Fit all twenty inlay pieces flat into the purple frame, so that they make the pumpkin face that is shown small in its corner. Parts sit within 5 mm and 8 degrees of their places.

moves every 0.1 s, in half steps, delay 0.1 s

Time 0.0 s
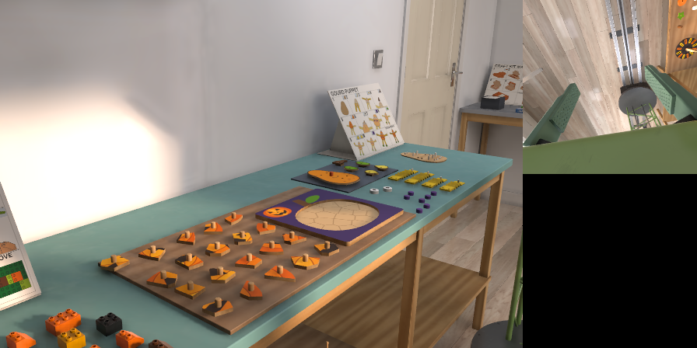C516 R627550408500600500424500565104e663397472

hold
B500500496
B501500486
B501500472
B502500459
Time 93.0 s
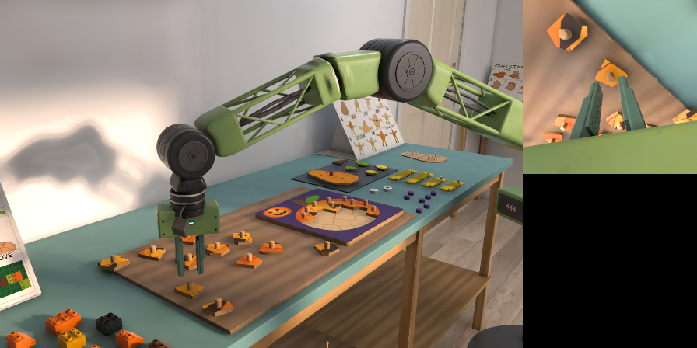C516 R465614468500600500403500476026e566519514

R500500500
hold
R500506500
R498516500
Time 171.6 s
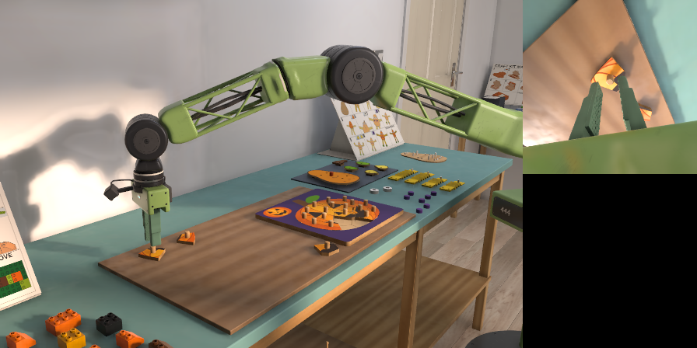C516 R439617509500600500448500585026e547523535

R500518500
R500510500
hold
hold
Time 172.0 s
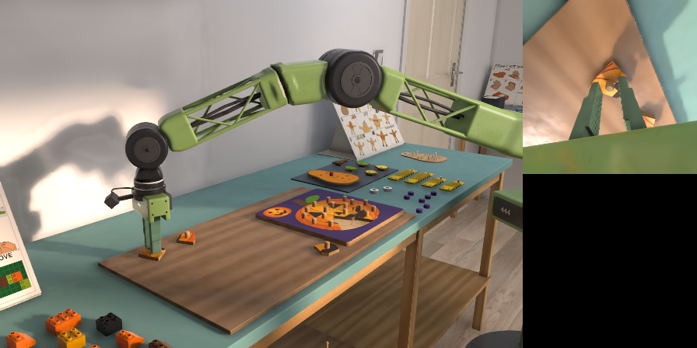C516 R439621509500600500448500585026e546524535

R500500500500500500483
hold
hold
hold
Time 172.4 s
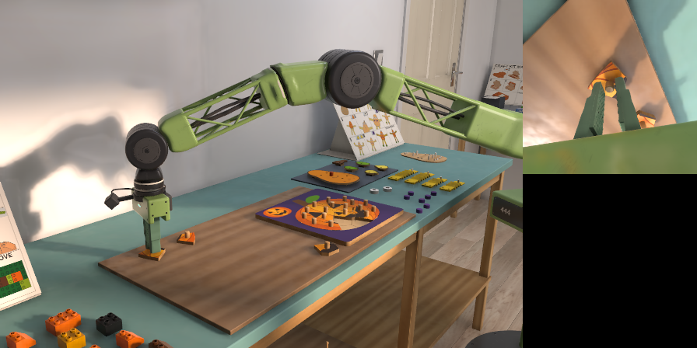C516 R439621509500600500448500585011e546525535

hold
hold
R500486500
R500472500
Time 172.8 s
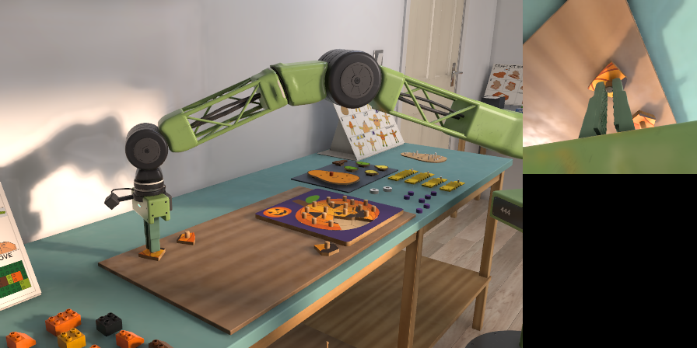C516 R439621509500600500448500585011e546525535

R506458500500498500500
R514458505500496500500
R535466514500490500500
R557480522500484500500
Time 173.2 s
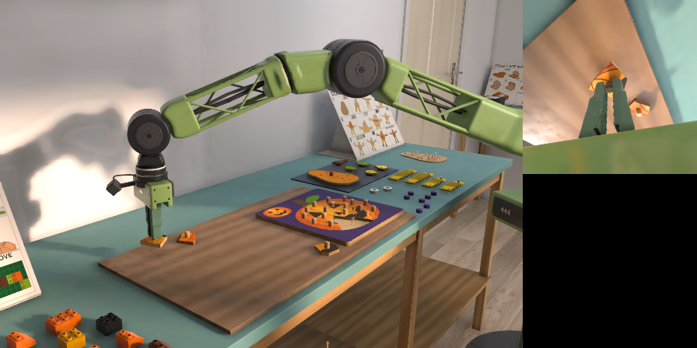C516 R441613510500600500446500584011e548519535

R579490527500478500500
R595496533500474500500
R603498537499470498500
R603498537499470498500
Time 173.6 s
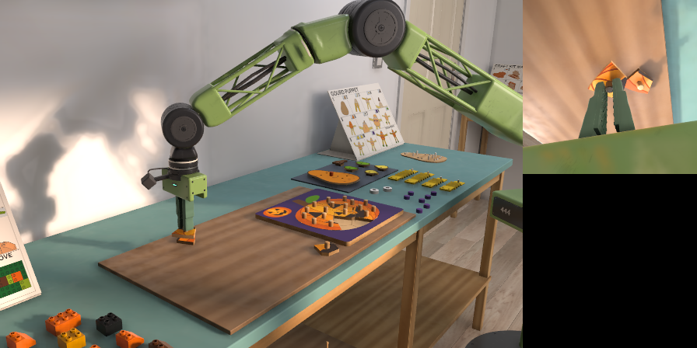C516 R459611516500600500432500573011e558498539

R603500537502470499500
R603498539502470499500
R603498539499470498500
R603500537499472498500
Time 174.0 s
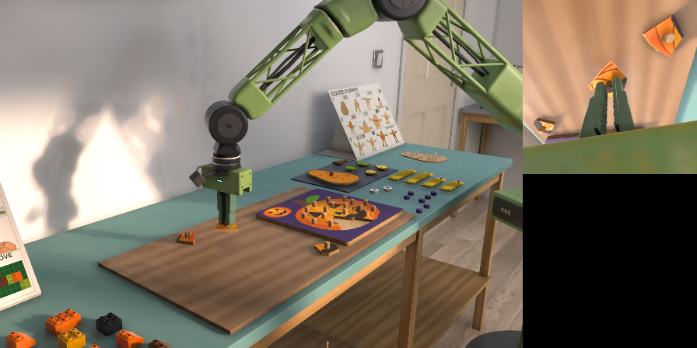C516 R482611525499600500417500555011e570479543

R603500537501472498500
R603500537501470498500
R603498537499470498500
R603498537500470500500
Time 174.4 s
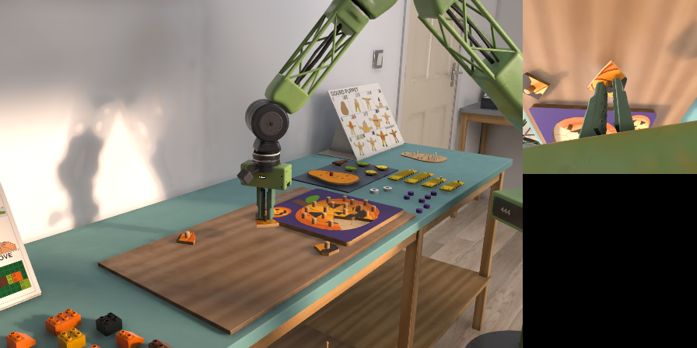C516 R507611534500600500405500533011e584462549

R603500537502470499500
R603500537501470498500
R603500537499470498500
R603500537499472498500
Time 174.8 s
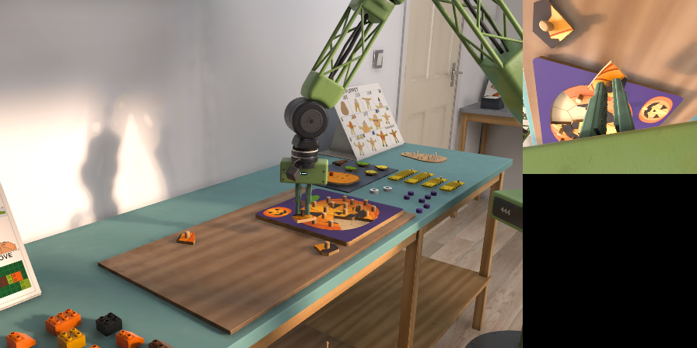C516 R527611541500600500401500513011e592454552

R603500537501472498500
R601498538501470498500
R596498535500472500500
R587500531500476500500
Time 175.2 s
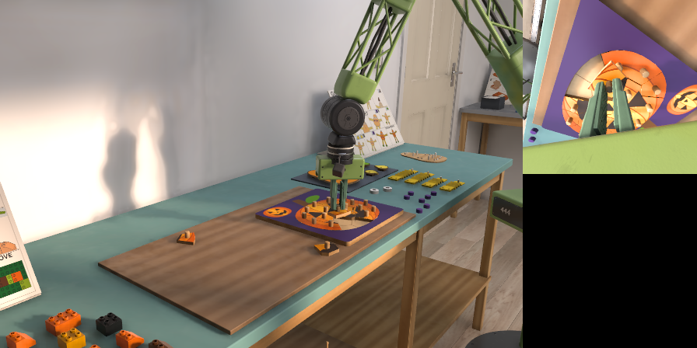C516 R552611550499600500401499488011e603444558

R564504523501482498500
R541508514501488498500
R520518507
R507524502
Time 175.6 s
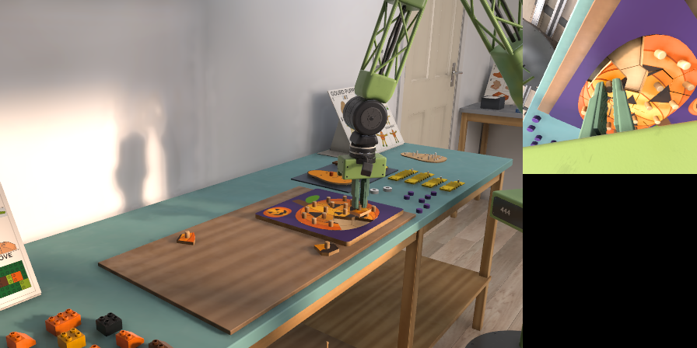C516 R562612554500600500402500479011e606442559

R498526501
R500520500
hold
R500502500500498500500
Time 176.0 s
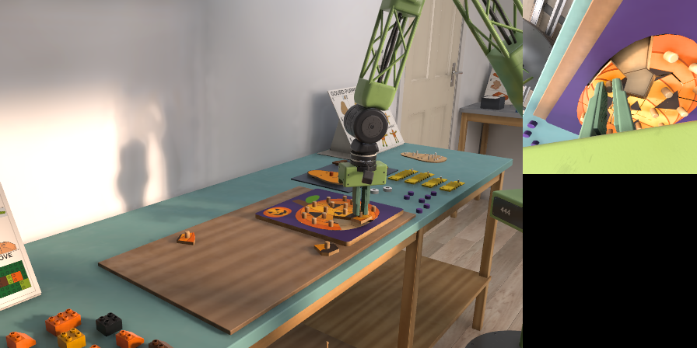C516 R563617554500600501402501479011e602445559

R500500500
hold
hold
R500502500
R498504501
